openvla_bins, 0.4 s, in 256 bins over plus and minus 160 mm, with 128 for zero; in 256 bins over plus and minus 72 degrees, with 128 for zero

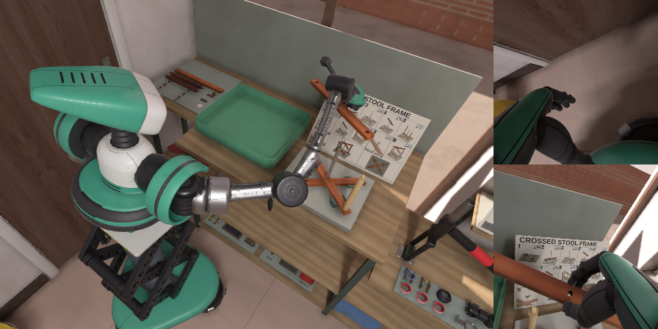R 338 -210 1043, -8 34 94, 91 -35 21, 24, tips 15 24 124, 23 62 126, 7 62 125, -10 43 56, -22 42 51. L -707 403 1601, 36 77 53, 91 -16 -38, 96, tips 15 12 123, 21 -106 124, 4 -106 125, -13 -107 122, -28 -104 102. Base. Camera 1829, 6 -66 -75

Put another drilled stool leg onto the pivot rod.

128 128 128 128 128 128 23 128 128 128 128 128 128 128 128 128 128 128 128 128 128 128 128 128 128 128 128 128 255 128 128 128 128 128 128 128 128 128 128 128 128 128 128 128 113 117 121
